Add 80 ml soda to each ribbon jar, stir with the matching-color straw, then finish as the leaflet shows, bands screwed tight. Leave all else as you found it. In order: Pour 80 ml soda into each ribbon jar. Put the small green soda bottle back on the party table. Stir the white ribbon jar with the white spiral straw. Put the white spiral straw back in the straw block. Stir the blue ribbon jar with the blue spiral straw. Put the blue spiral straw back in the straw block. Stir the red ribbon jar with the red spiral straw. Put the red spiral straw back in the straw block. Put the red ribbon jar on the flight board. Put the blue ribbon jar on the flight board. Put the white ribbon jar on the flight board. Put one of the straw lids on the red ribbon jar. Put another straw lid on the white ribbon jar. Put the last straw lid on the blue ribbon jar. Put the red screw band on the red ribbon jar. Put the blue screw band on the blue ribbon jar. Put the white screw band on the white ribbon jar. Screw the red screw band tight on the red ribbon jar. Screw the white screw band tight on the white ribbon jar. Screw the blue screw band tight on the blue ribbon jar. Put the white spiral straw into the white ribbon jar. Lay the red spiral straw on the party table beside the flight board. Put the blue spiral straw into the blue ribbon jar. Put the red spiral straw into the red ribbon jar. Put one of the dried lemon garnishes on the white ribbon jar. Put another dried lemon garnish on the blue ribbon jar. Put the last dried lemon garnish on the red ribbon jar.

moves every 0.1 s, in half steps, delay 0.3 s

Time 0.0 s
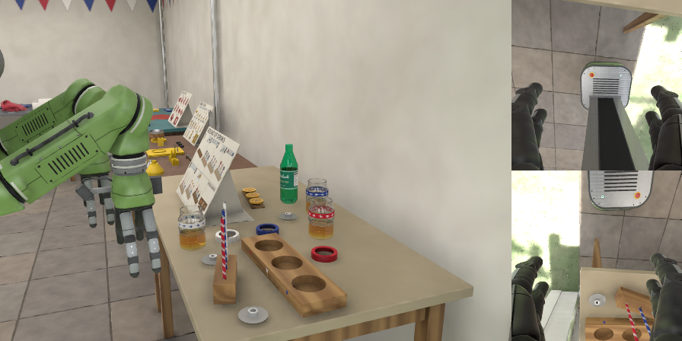C515 R442585438500600500458500591126t518426647i518574647m482574647r482426647e380550403 L405585493500600500542500409126t518574647i518426647m482426647r482574647e333550495

hold
Rt500506500i500494500m500494500r500506500 L510502503505492496500
Rt500512500i500489500m500489500r500511500 L528508511512478490500
Rt500511500i500489500m500489500r500511500 L548512517520466484500
Rt500509499i500489499m500489499r500511499 L564516521527456478500
R498500499t500506500i500490500m500490500r500510500 L568514525529450475500e540534497
Rt500505500i500496500m500496500r500504500 L566508529530448473500e537520495
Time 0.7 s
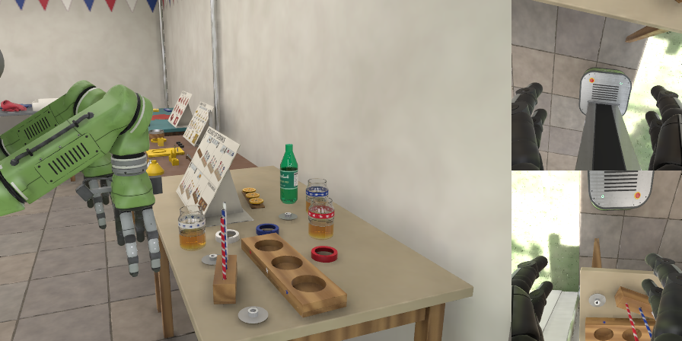C515 R442585438500600500458500591115t518435647i518565647m482565647r482435647e380550403 L409586495504600506552503415126t518574647i518426647m482426647r482574647e335553495

R498498499i500499500m500499500r500501500 L555496534528450469500
Rt500503501i500488500m500488500r500512500 L543478539522452467500
R503496504497492494500t500498500i500498500m500498500r500502500 L529460547520454463500
R509496509494478486500t500502500 L517444552516456461500
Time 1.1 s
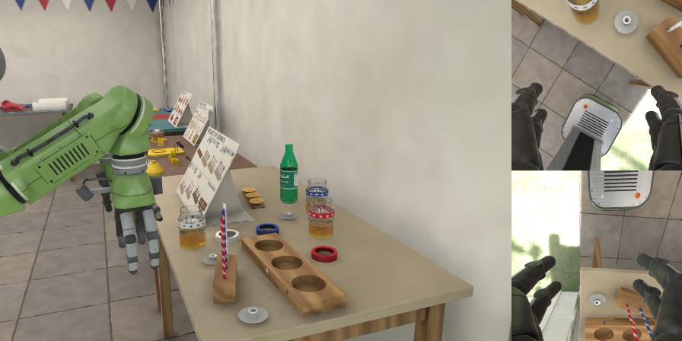C515 R442585438500600500458500591097t518443647i518556647m482556647r482444647e380551403 L424589502515594531580507441126t518574647i518426647m482426647r482574647e344560494

R518492514489464478500 L504428556513460459500
R522490518484454471500 L494416562511462458500
R524488522482448466500 L488412569512466461500
R526488523480448465500 L487414570512470465500
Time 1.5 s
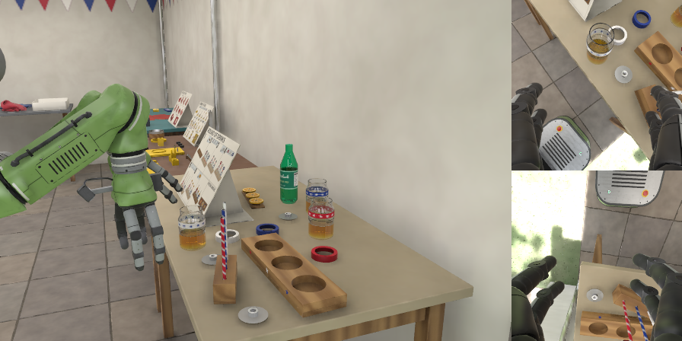C515 R444585439507600497448506585093t518444647i518553647m482553647r482447647e380552402 L431579513525583550595488471126t518574647i518426647m482426647r482574647e348563493

R527488526478448465500 L486426577515482476500
R525486529474450468500 L485442583518498492500
R525484534470452471500 L481460592521518511500
R526482541466452470500 L476474600525536529500
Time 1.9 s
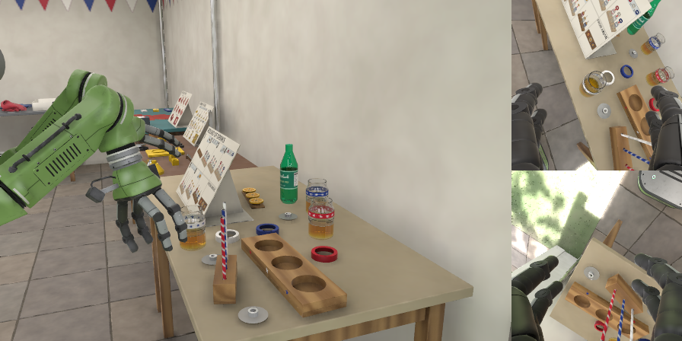C515 R451582444534594491425533557092t518446647i518554647m482554647r482446647e380557401 L429560528534570562593463492126t518574647i518426647m482426647r482574647e348564494

R525480547461454470500 L475486598525544538500
R523478551459456471500 L477494585523542537500
R522478552457458470500e515510524 L481498565518532530500e496498503
R524478553457460470500e507508513 L487498541512522520500e500500504
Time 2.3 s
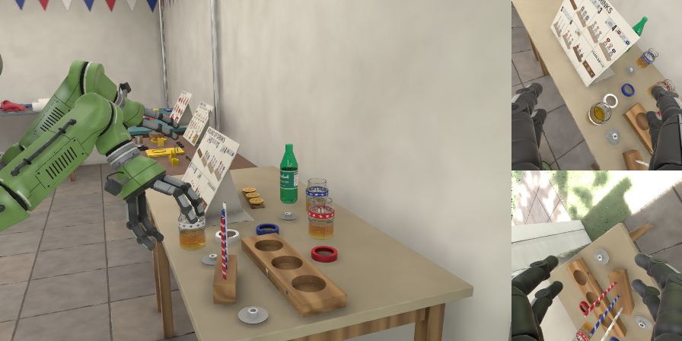C515 R458578452558581486421559517092t518446647i518554647m482554647r482446647e382559402 L425552549537565567593477471126t518574647i518426647m482426647r482574647e347564495

R524478553454460471500e509508521 L494498520508512511500e501500503
R525478552454460471500
R523478551454460471500
R522480548457460470500
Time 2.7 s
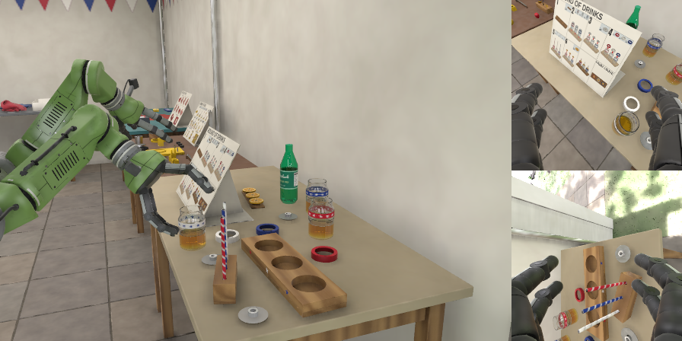C515 R464573464578561484437573471092t518446647i518554647m482554647r482446647e385560407 L422551562538565566587499451126t518574647i518426647m482426647r482574647e347564497

R520482543459462467500
R519486537462464466500
R518488534462466466500
R518490530463468464500
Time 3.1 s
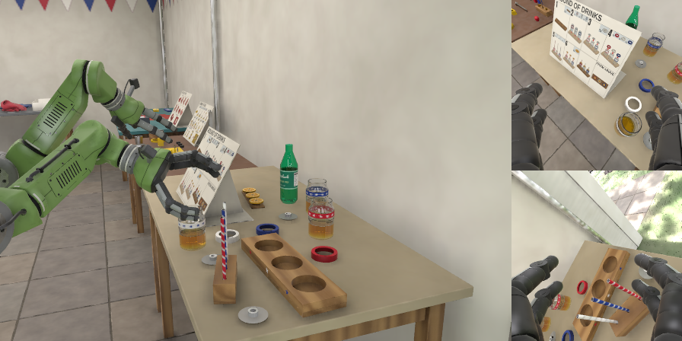C515 R470568475592537492467566432092t518446647i518554647m482554647r482446647e386562410 L422552562538564566587500450126t518574647i518426647m482426647r482574647e347564497

R516494525466470461500
R514496521470472459500
R514498516473472458500
R513500514473474456500
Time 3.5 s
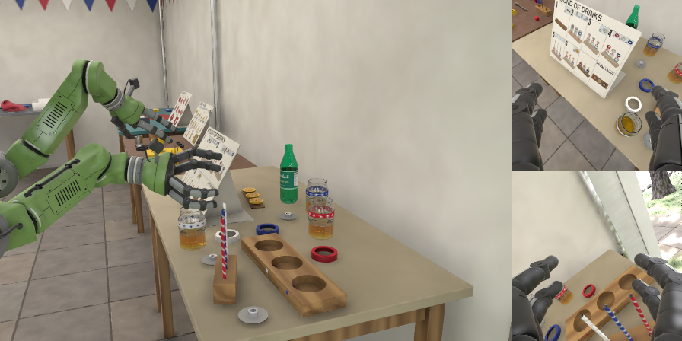C515 R474564484599512508502546411092t518446647i518554647m482554647r482446647e385565408 L422552562538564566587500450126t518574647i518426647m482426647r482574647e347564497

R510502510474474455500
R511502508476474456500
R511502508478478461500
R511502506481482467500
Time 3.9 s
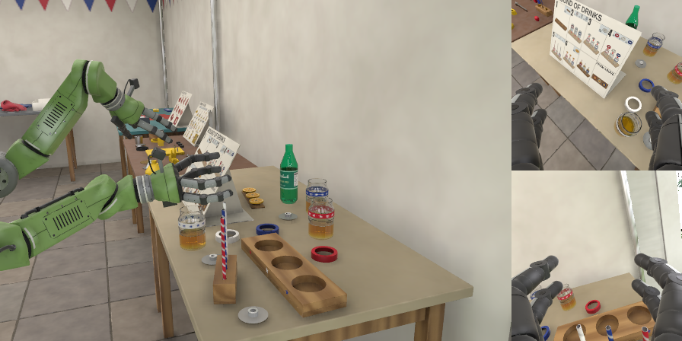C515 R477563489595485528531520407092t518446647i518554647m482554647r482446647e383569403 L422552562538564566587500450126t518574647i518426647m482426647r482574647e347564497

R507500504486486475500
R504502502491490484500
R500500500496494491500
hold
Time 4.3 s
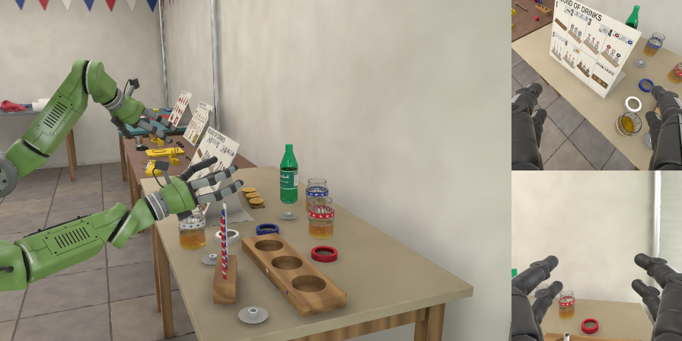C515 R479563492582466546547495412092t518446647i518554647m482554647r482446647e382574402 L422552562538564566587500450126t518574647i518426647m482426647r482574647e347564497

hold
hold
hold
hold
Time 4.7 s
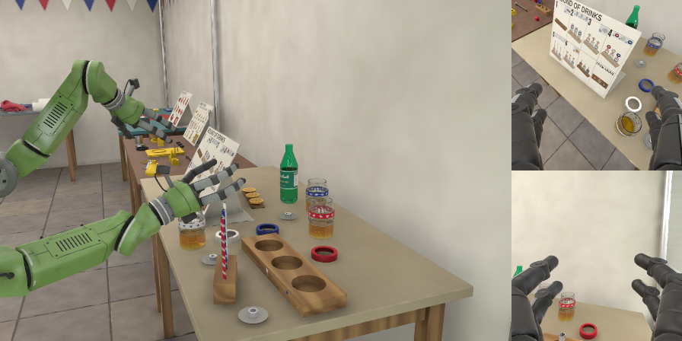C515 R479563493579463550550489414092t518446647i518554647m482554647r482446647e382576402 L422552562538564566587500450126t518574647i518426647m482426647r482574647e347564497

R499496497
R497496496 L496498498
hold
hold
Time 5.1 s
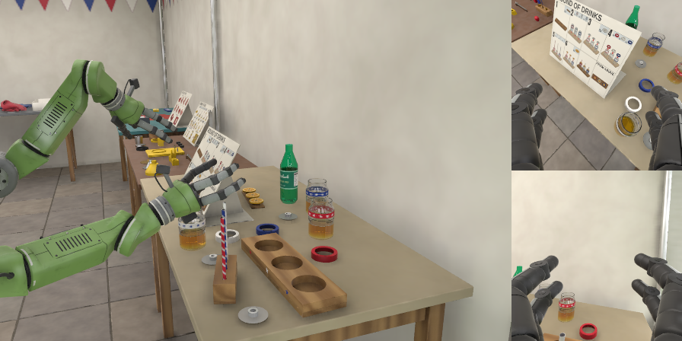C515 R479563493579463550550490414092t518446647i518554647m482554647r482446647e382576402 L422552562538564566587500450126t518574647i518426647m482426647r482574647e347564497

Re502494501 Le500500500
R498494499e502490501 L499494497e500496500
R498482499e500480500 L499480497e500482500
R498466499e500470500 L498466499e502470501
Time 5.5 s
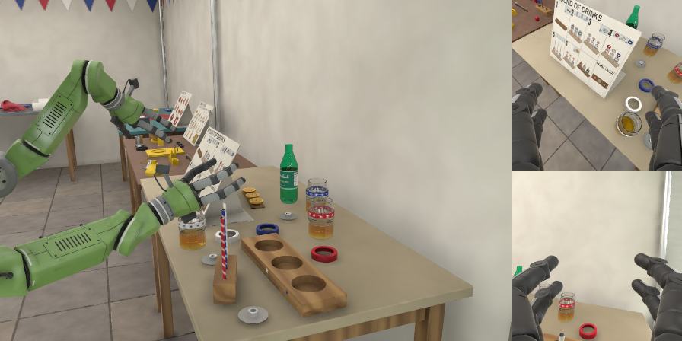C515 R479563492579463550550490414092t518446647i518554647m482554647r482446647e382576402 L422551562538564566587500450126t518574647i518426647m482426647r482574647e347564497

R498450499e500462500 L498452499e505460503
R498452499e500460500 L498452499e505460503
R496460498e500460500 L498458499e500462500
R497464496e500462500 L496462498e498462499
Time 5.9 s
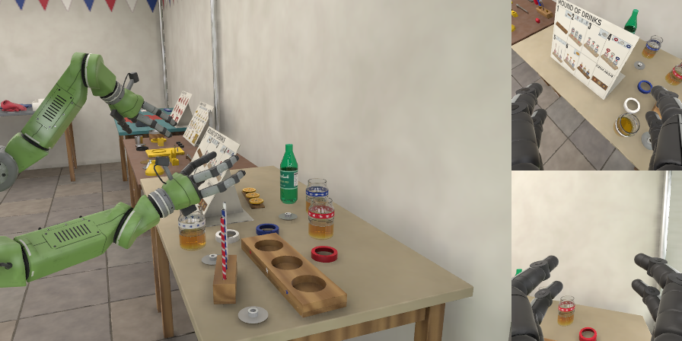C515 R479558492579463550550490414092t518446647i518554647m482554647r482446647e382572402 L422546562538564566587500450126t518574647i518426647m482426647r482574647e347560497

R498460499e500462500 L496460498e498462499
R498460499e500462500 L499462497e500462500
R498466499e500464500 L499468497e496464498
R499482497e502470501 L498480499e493474496
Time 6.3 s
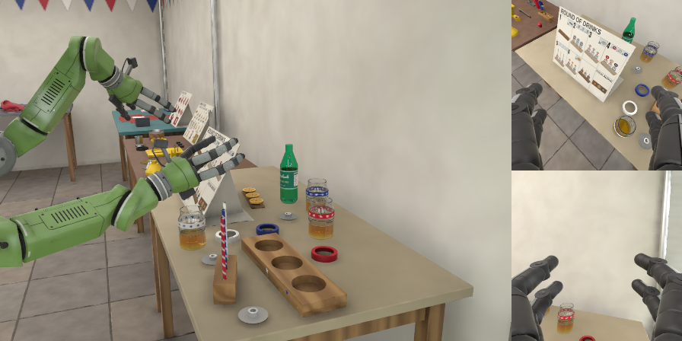C515 R479549492579463550550490414092t518446647i518554647m482554647r482446647e381563402 L422537562538564566587500450126t518574647i518426647m482426647r482574647e348551497

hold
R498498499
hold
hold
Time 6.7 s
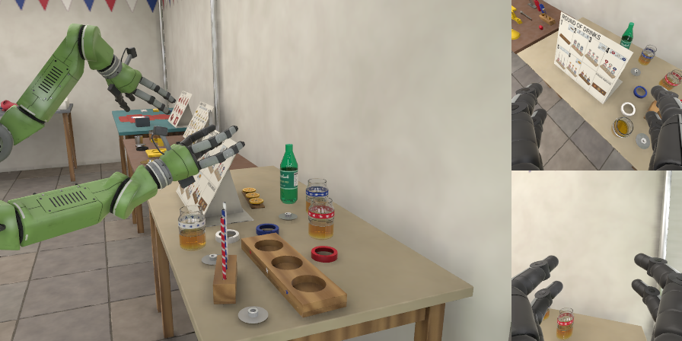C515 R479543492579463550550489414092t518446647i518554647m482554647r482446647e382556402 L422531562538564566587500450126t518574647i518426647m482426647r482574647e347544497

hold
B502500501
B507501503
B513503507
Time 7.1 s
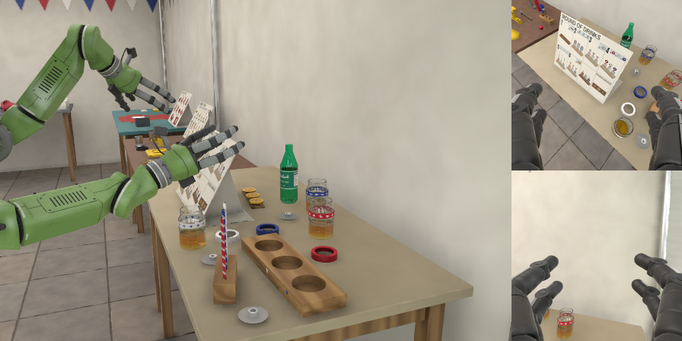C515 R479543492579463550550490414092t518446647i518554647m482554647r482446647e382555402 L422532562538564566587500450126t518574647i518426647m482426647r482574647e347544497

B520505510
B527506513
B533507517
B539509520
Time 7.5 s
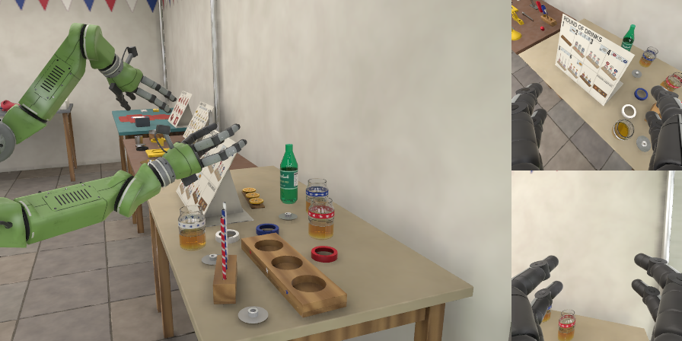C515 R481542496578463551551490414092t518446647i518554647m482554647r482446647e384555404 L422531565538564567587500451126t518574647i518426647m482426647r482574647e349544498

B544510522
B548511524
B551512526
B554513528
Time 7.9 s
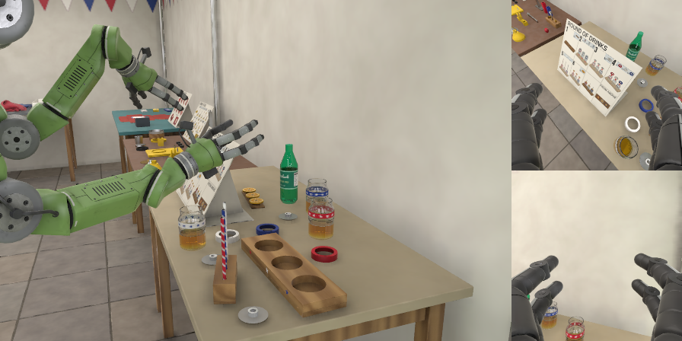C515 R491543513575463555555490417092t518446647i518554647m482554647r482446647e397555415 L429531579534564569590500456126t518574647i518426647m482426647r482574647e357544507

B557513529
B559513530
B561514530
B560514530
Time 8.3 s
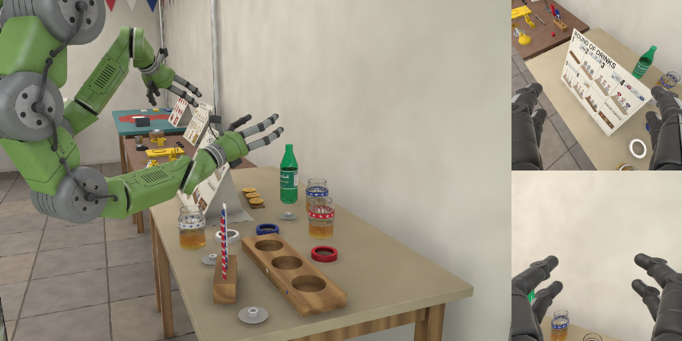C515 R503543539570463561562490422092t518446647i518554647m482554647r482446647e417555433 L435531600528564571593500463126t518574647i518426647m482426647r482574647e370544522

B560514530
B558513530
B556513529
B553512527
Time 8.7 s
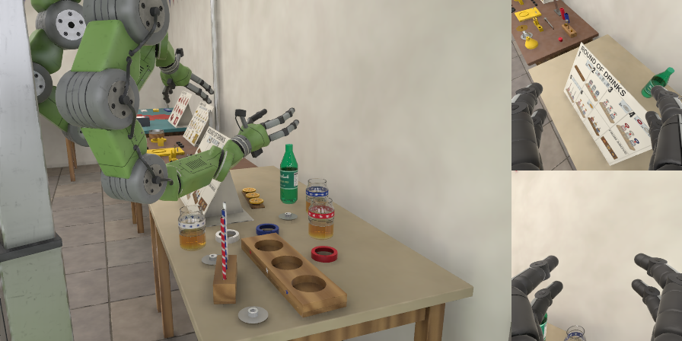C515 R514543571565463567569490428092t518446647i518554647m482554647r482446647e438555457 L442532625521564574596500472126t518574647i518426647m482426647r482574647e383544541

B550512525
B546511523
B540509521
B535508518
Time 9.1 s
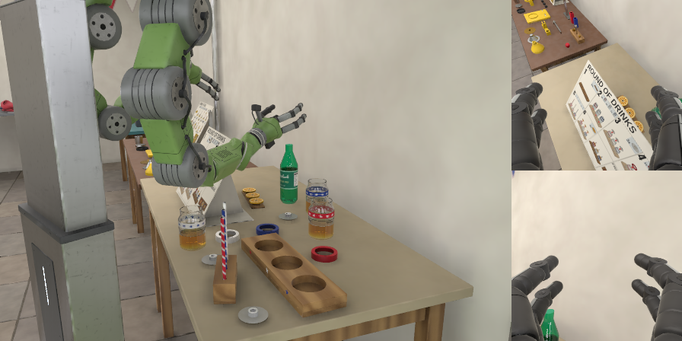C515 R522543600559463572575490434092t518446647i518554647m482554647r482446647e456555480 L445532648515564575598500480126t518574647i518426647m482426647r482574647e394544560

B530507515
B524505512
B517503509
B510502505
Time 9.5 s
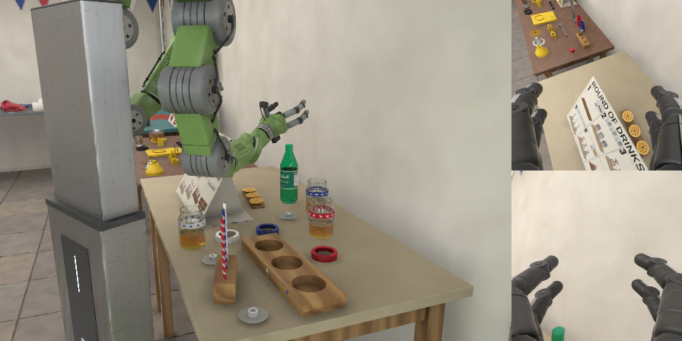C515 R525543622554463576578490439092t518446647i518554647m482554647r482446647e468555499 L446532665510564576599500486126t518574647i518426647m482426647r482574647e400544574

hold
hold
hold
hold
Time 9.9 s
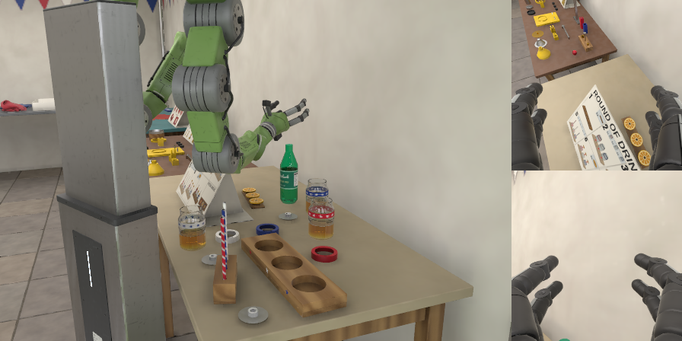C515 R527543630552463577580490441092t518446647i518554647m482554647r482446647e473555507 L446532671509564576599500489126t518574647i518426647m482426647r482574647e403544580

hold
R501506503
R496528503495498504500
R492554502491496509500
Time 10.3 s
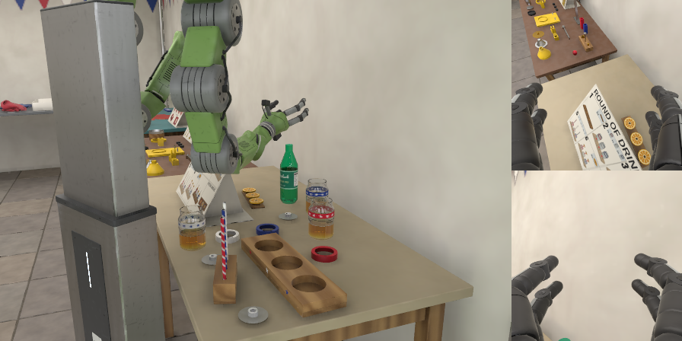C515 R526543629552463577580490441092t518446647i518554647m482554647r482446647e473555507 L446531670509564576599500489126t518574647i518426647m482426647r482574647e403544581

R489580503487494511500
R486598504485492515500
R486610506484492517500
R486610509483492516500
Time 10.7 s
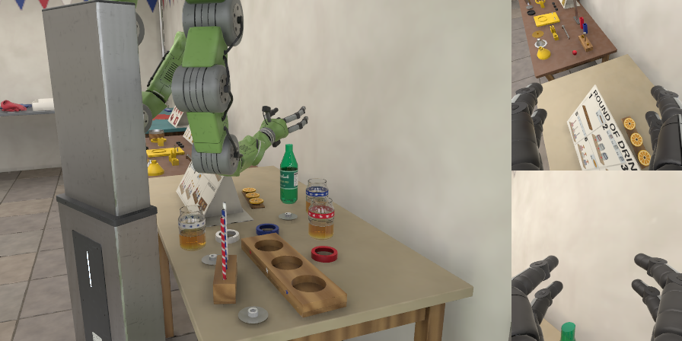C515 R526552630552469579581490443092t518446647i518554647m482554647r482446647e473556507 L446532671509564576599500489126t518574647i518426647m482426647r482574647e403544581

R488610510483492516500
R489610508483492516500
R487608507483492516500
R487604507483494516500
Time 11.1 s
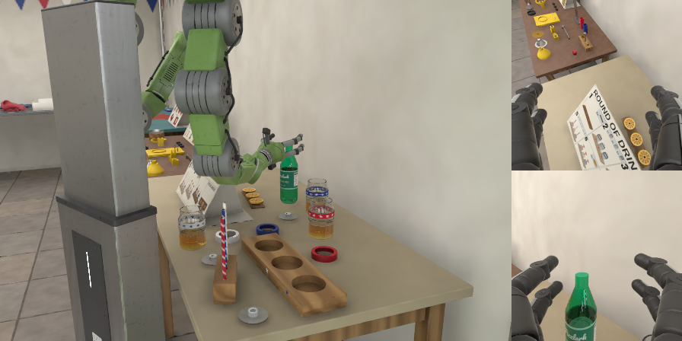C515 R523576632550485585586494449092t518446647i518554647m482554647r482446647e473558509 L446531670509564576599500489126t518574647i518426647m482426647r482574647e403544581

R488592505484494514500
R491576504486494513500
R495552502491496509500
R497530501493498505500
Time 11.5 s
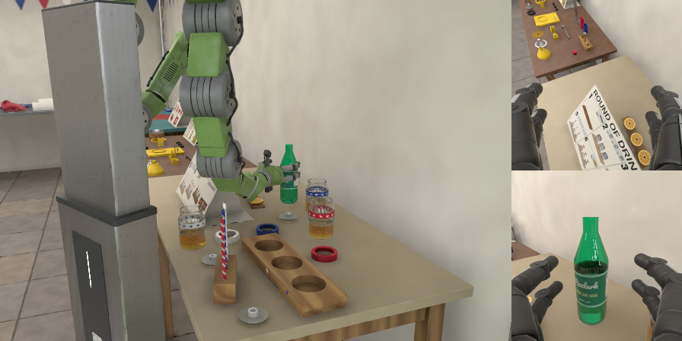C515 R520600635547501588588498453092t518446647i518554647m482554647r482446647e475560514 L446531670509564576599500489126t518574647i518426647m482426647r482574647e403544581

R498512499
hold
hold
R507500513t500504500i500496500m500496500r500504500
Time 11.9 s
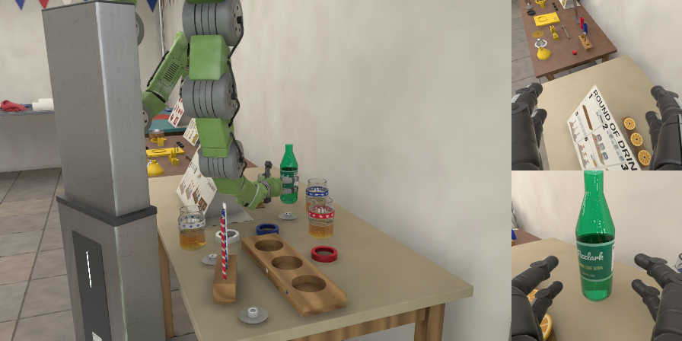C515 R519610635544509589590500456092t518446647i518554647m482554647r482446647e476561517 L446532671509564576599500489126t518574647i518426647m482426647r482574647e403544581

R515502531
R522500548i500496500m500496500r500504500
R528502558t500502500i500496500m500496500r500504500
R531500564t500502500i500496500m500496500r500504500
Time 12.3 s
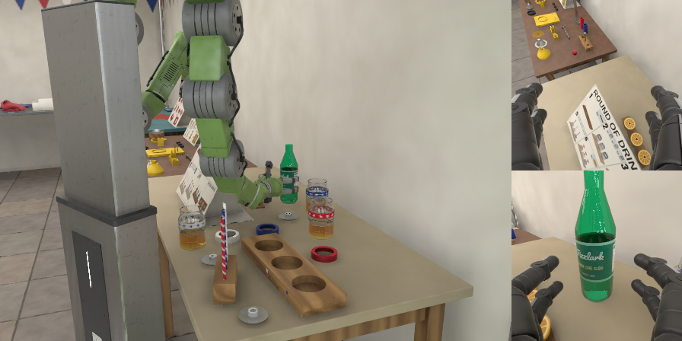C515 R520610637544509589590500456089t518448647i518553647m482553647r482448647e476561519 L446531670509564576599500489126t518574647i518426647m482426647r482574647e403544581

R530502563t500502500i500496500m500496500r500504500
R527502560t500503500i500495500m500495500r500505500
R525500554t500503500i500495500m500495500r500505500
R519500540t500503500i500495500m500495500r500505500
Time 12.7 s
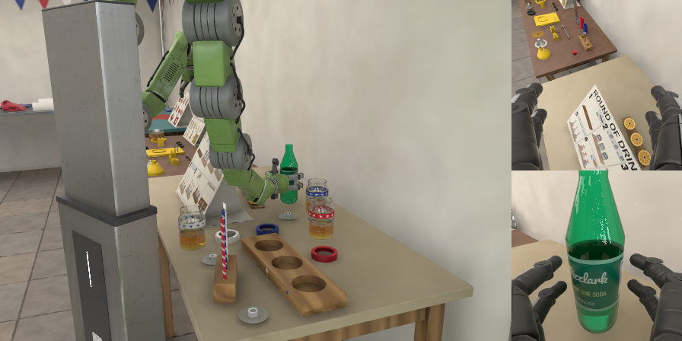C515 R526611651544509589590500456081t518451647i518548647m482548647r482452647e480560533 L446532671509564576599500489126t518574647i518426647m482426647r482574647e403544581

R512500524t500503500i500495500m500495500r500505500
R506500510t500503500i500495500m500495500r500505500
Rt500504500i500495500m500495500r500505500
Rt500504500i500495500m500495500r500505500
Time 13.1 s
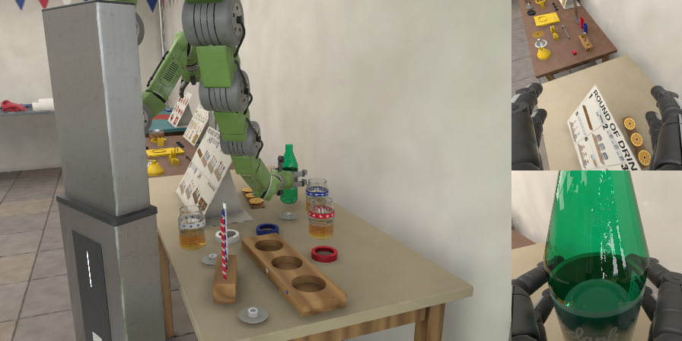C515 R531612661544509589590500456073t518454647i518543647m482543647r482457647e486554550 L446532671509564576599500489126t518574647i518426647m482426647r482574647e403544581

Rt500505500i500495500m500495500r500505500
Rt500505500i500495500m500495500r500505500
Rt500505500i500495500m500495500r500505500
Rt500505500i500495500m500495500r500505500
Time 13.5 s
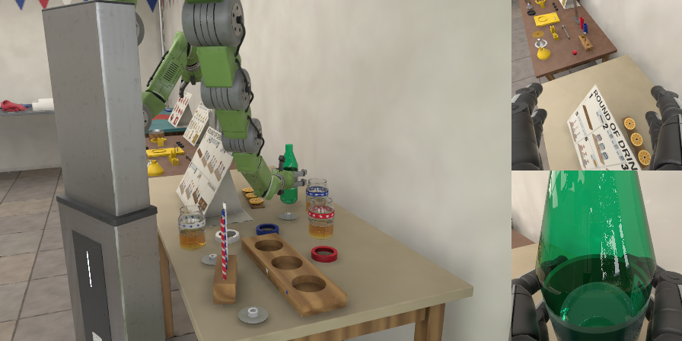C515 R532612662544509589590500456063t518458647i518537647m482537647r482463647e487553553 L446531670509564576599500489126t518574647i518426647m482426647r482574647e403544580

Rt500505500i500495500m500495500r500505500
Rt500505500i500494500m500494500r500506500
Rt500505500i500494500m500494500r500506500
Rt500506500i500494500m500494500r500506500
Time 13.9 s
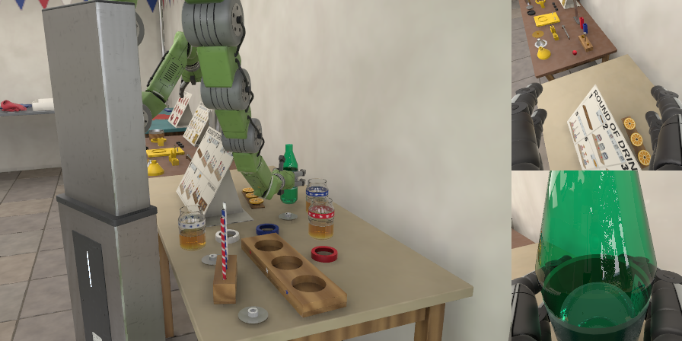C515 R532612662544509589590500456051t518465647i518532647m482532647r482468647e487553553 L446532671509564576599500489126t518574647i518426647m482426647r482574647e403544581

Rt500506500i500494500m500494500r500506500
Rt500506500i500494500m500494500r500506500
Rt500506500i500494500m500494500r500506500
Rt500506500i500494500m500494500r500506500
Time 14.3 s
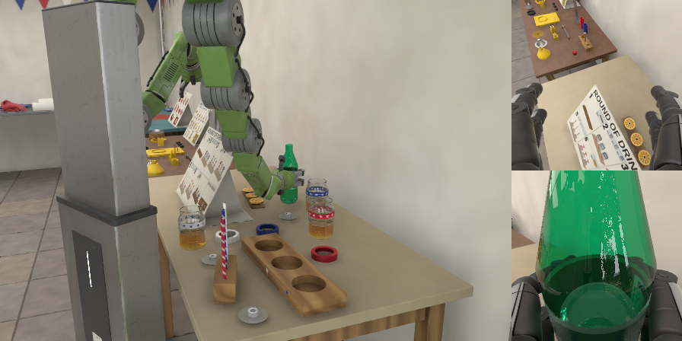C515 R532612662544509589590500456038t518471647i518525647m482525647r482475647e487553553 L446531670509564576599500489126t518574647i518426647m482426647r482574647e403544580

Rt500506500i500501500m500494500r500506500
Rt500506500i500502500m500494500r500506500
Rt500506500m500497500r500501500
Rt500506500m500500499
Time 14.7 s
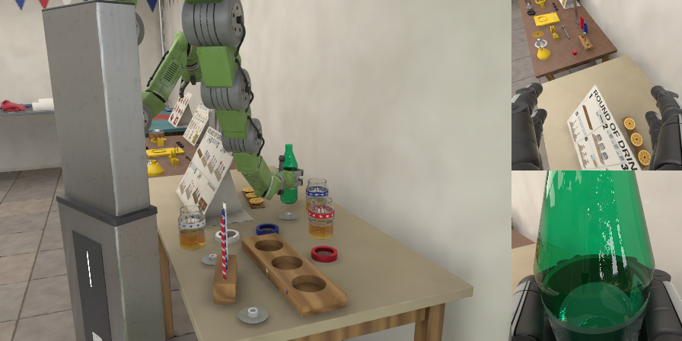C515 R532612662544509589590500456024t518479647i518519647m482518647r482482647e487553553 L446531671509564576599500489126t518574647i518426647m482426647r482574647e403544581

Rt500505498i500491497m500491497r500509497
Rt500513494i500477491m500477490r500523490
Rt500520489i500466483m500467482r500532482
Rt500521489m500468482r500530483
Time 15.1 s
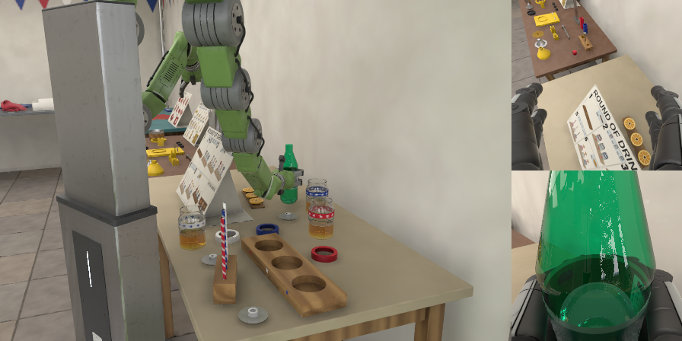C515 R532612662544509589590500456020t518485647i518521647m482516647r482484647e487553553 L446531671509564576599500489126t518574647i518426647m482426647r482574647e403544581

Ri500485493m500473485r500524487
R499494497502500501500i500490497m500475487
R498478495504500505500
R498462492509502514500i500489496
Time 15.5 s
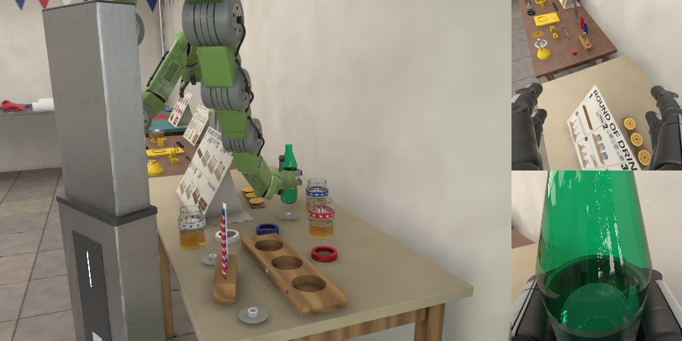C515 R532612662544509589590500456000t518491643i518503639m482506642r482495641e487553553 L446531671509564576599500489126t518574647i518426647m482426647r482574647e403544580

R496470482521504534500
R493488471532508551500
R493502467536510560500
R494504469537508563500
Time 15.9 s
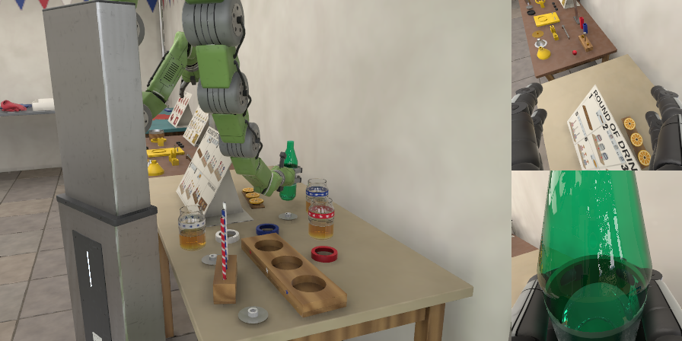C515 R531607661544508589589509455000t518492643i518504640m482506642r482495642e485555547 L446532671509564576599500489126t518574647i518426647m482426647r482574647e403544580

R492506468537508563500
R492506468535510562500
R493504471532508555500
R494502477527506544500
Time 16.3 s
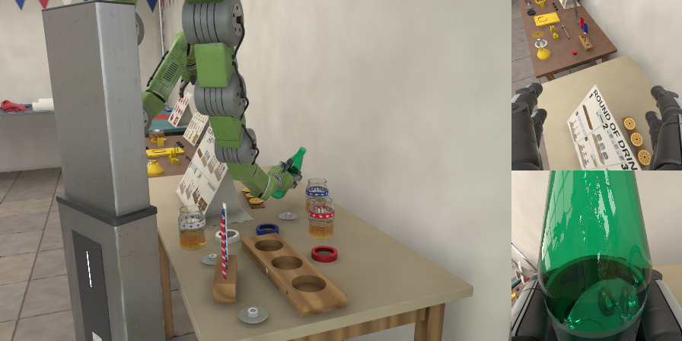C515 R530608655547505588571558459000t518492643i518504640m482506642r482495642e483558541 L446531671509564576599500489126t518574647i518426647m482426647r482574647e403544581

R498502483518504530500t500516491i500489497m500474486
R498500490510504519500
R500498496504502509500
R499498497501500503500
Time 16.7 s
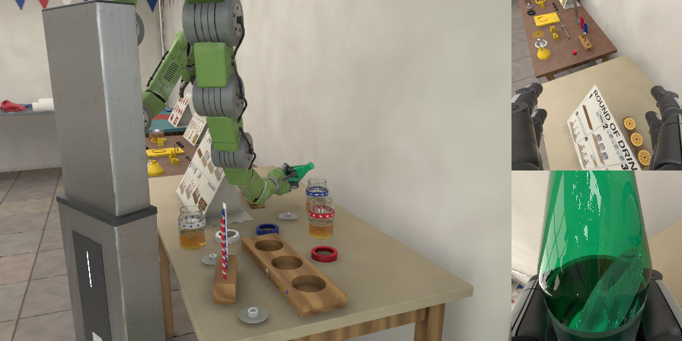C515 R529609649550504587541587473000t518492643i518504640m482506642r482495642e481560536 L446531670509564576599500489126t518574647i518426647m482426647r482574647e403544581

hold
hold
R498494499503500506500
R496490500509500514500
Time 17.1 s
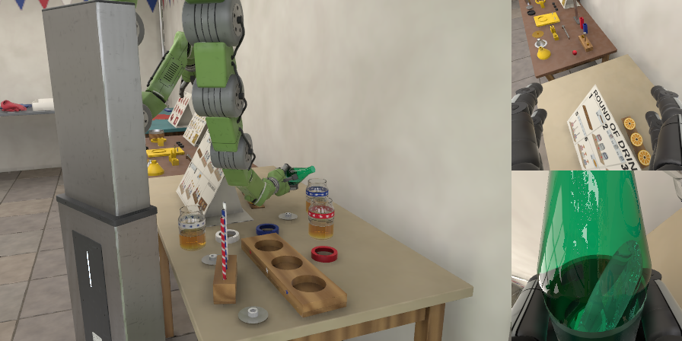C515 R529609649551504586536590475000t518492643i518504641m482506642r482495642e481560535 L446532671509564576599500489126t518574647i518426647m482426647r482574647e403544581

R495484502512500520500
R495482502513500523500t500517490i500489496r500521489
R495484502511500517500
R496490500508500511500
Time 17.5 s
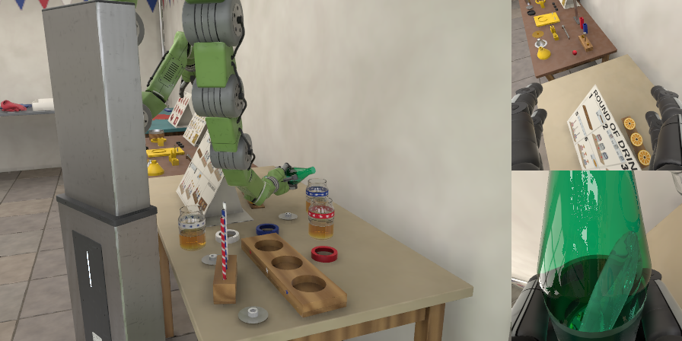C515 R528608649550503586530593479000t518492643i518504641m482506642r482495642e480560535 L446531671509564576599500489126t518574647i518426647m482426647r482574647e403544581

R498494499503500506500
hold
hold
hold
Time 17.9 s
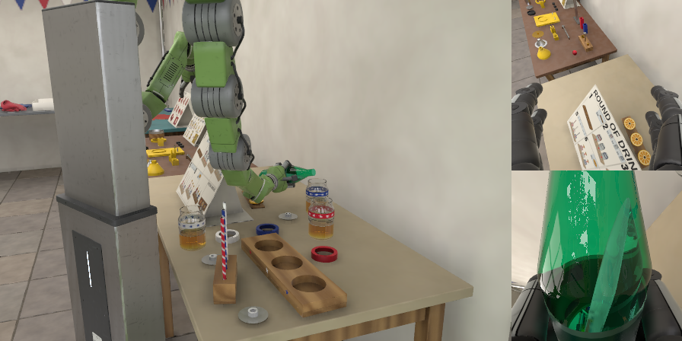C515 R528606649550502587519597486000t518492643i518504641m482506642r482495642e480560534 L446531671509564576599500489126t518574647i518426647m482426647r482574647e403544581

R498492499505500507500
R497486501510500515500
R498482499513500518500t500516492i500481489r500525486
R498480499513500518500
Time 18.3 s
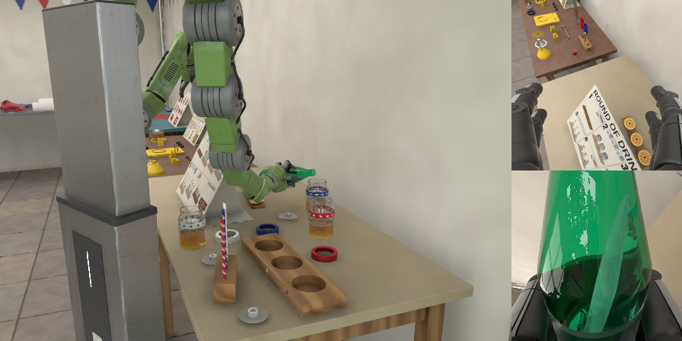C515 R528606649550502587518597487000t518492643i518504641m482506642r482495642e480560534 L446532671509564576599500489126t518574647i518426647m482426647r482574647e403544581

R499480497511500517500
R499482497509500514500
hold
hold
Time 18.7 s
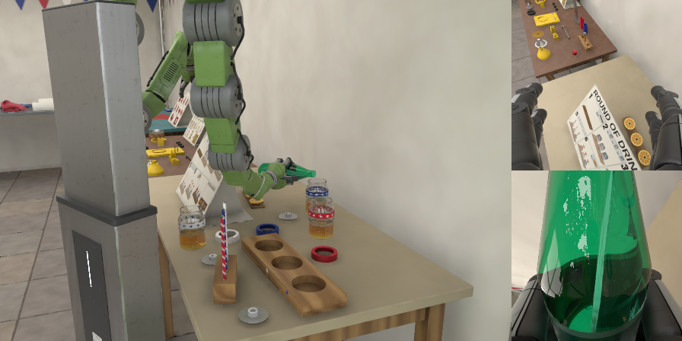C515 R527602650550500587506600496000t518492643i518503640m482506642r482496642e479561532 L446532671509564576599500489126t518574647i518426647m482426647r482574647e403544581

R499498497
hold
hold
R499498497501500503500
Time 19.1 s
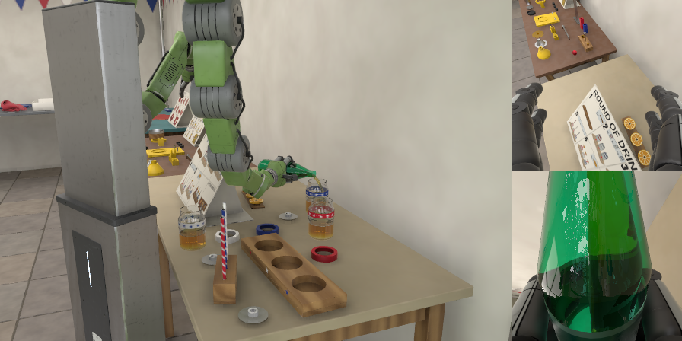C515 R527600650550500587501600499000t518492643i518503640m482506642r482496642e479561531 L446531671509564576599500489126t518574647i518426647m482426647r482574647e403544581

hold
R499496497
hold
hold
